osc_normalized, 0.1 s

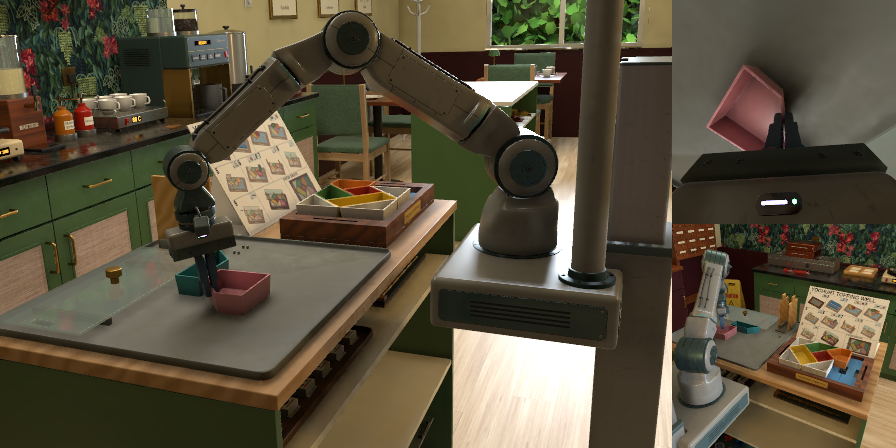R 547 311 38, -7 -7 -99, 69 71 -10, 3. Base. Camera -136 1302 493, 38 -88 -28, -92 -39 -4

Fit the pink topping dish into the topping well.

[0.003, -0.001, 0.055, 0.000, 0.000, 0.000, 1.00, 0.000, 0.000, 0.000]
